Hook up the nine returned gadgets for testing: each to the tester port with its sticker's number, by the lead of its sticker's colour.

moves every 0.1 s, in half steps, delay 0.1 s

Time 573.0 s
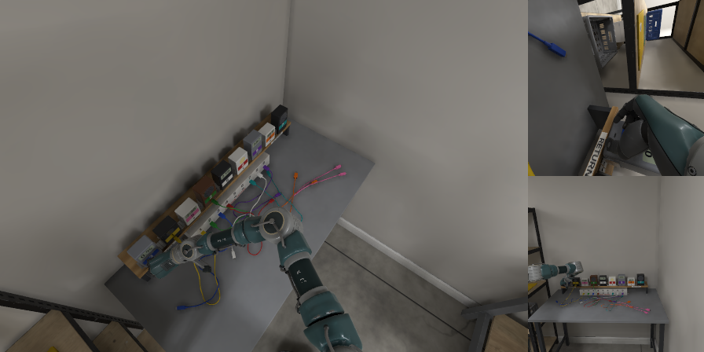C556 R406750320444571543440501420018t515524624i515570625m506544574r490541565l478540558e515670319

R506490491r500499501
R510480485l501499501
R512472475502500501500
R511470466
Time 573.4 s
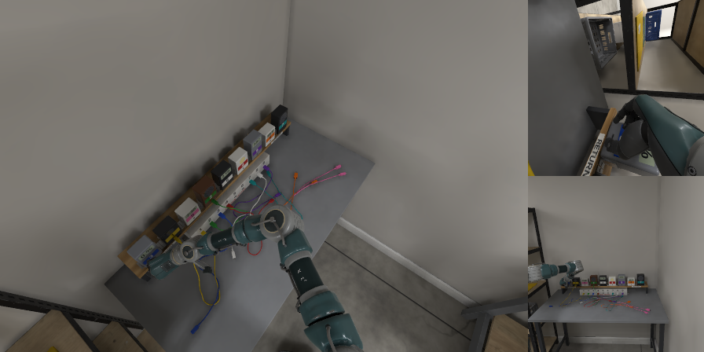C556 R407748317444571543440501420017t515524624i515569625m506544574r490540566l479539559e515666320

R509472461500502500500
R506478464
R504484474500502500500
R503492486
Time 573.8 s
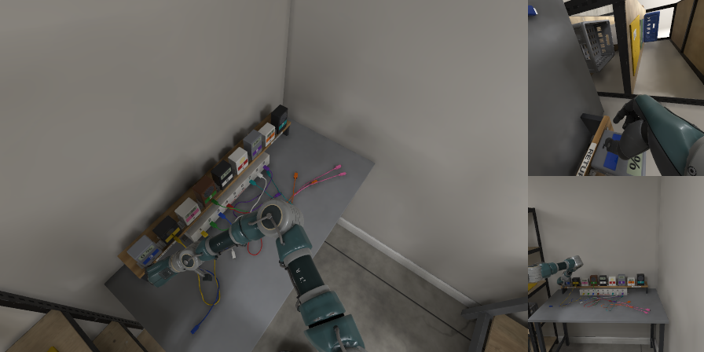C556 R408743311445571544439501421017t515524624i515569625m506544574r490540566l479539559e513658319

hold
hold
R501496496
hold
R506498491500494500500t500501500i500499500
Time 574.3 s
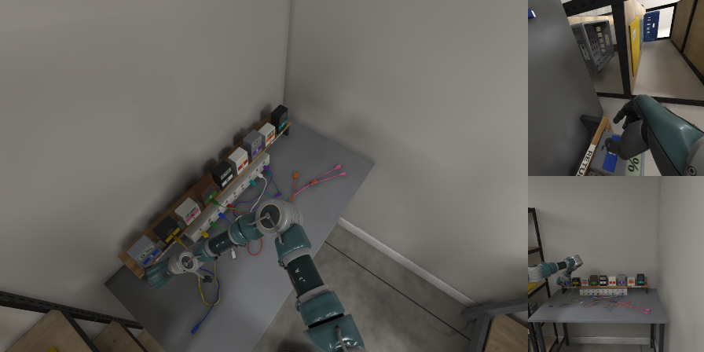C556 R408743310445571544438501421017t515524624i515569625m506544574r490540566l479539559e512657319

R513502484497486497500
R522508477496474490500t500501500
R533510466493460484500
R541514456490448481500
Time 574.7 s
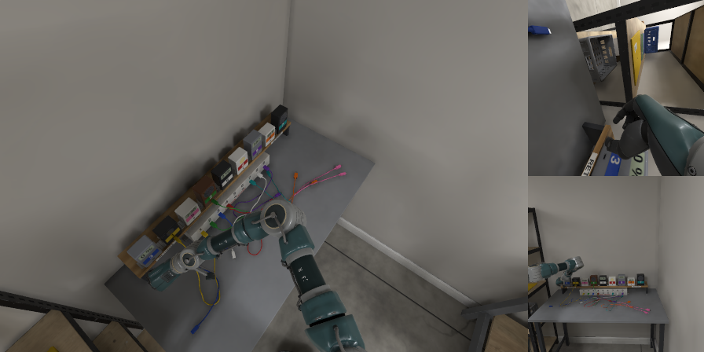C556 R412745305443576531454501411016t515525624i515569625m506544574r490540566l479539559e517662321

R546518449492442477500
R548522444496436479500
R548526439498432484500
R550532440499432493500
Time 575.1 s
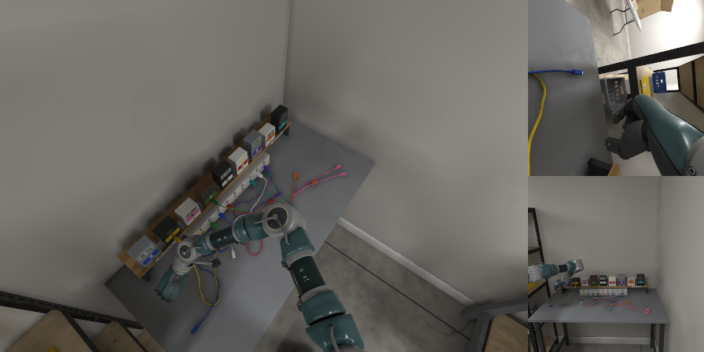C556 R422750293447585502499501400016t515525624i515569625m506544574r490540566l479539559e515667320

R552538439499432502500
R552542441496432511500
R551544443493434519500
R547544448490440520500
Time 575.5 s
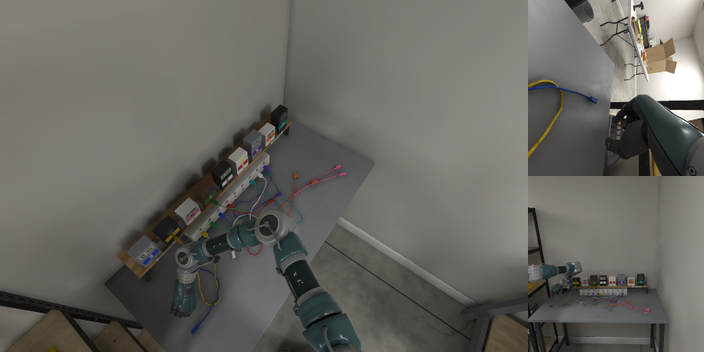C556 R432759280447580473547501411016t515525624i515569625m506544574r490540566l479539559e511674317

R540540454488448519500
R530532462488458513500
R521522474492470510500e474520483
R513512484496482505500
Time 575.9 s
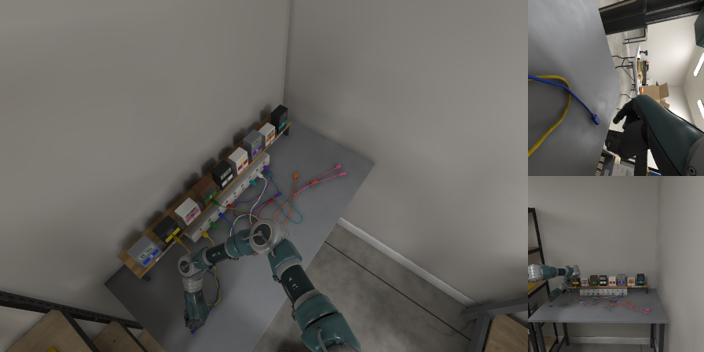C556 R439766272451572450572501430016t515525624i515569625m506544574r490540566l479539559e506680314

R506502491497492501500
R503500497500498500500
hold
hold
hold
